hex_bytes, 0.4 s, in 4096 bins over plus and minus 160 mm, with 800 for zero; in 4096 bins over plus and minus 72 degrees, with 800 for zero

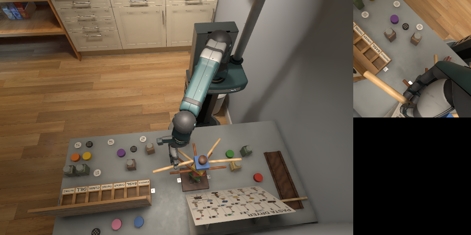R 17 765 229, 5 69 -73, -19 72 67, 7, tips 15 36 124, 21 57 126, 5 57 125. Base. Camera 1115, 3 86 51, 100 -3 0

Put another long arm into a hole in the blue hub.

7E89968E482086E874FFF800800800800800800800800800800800800
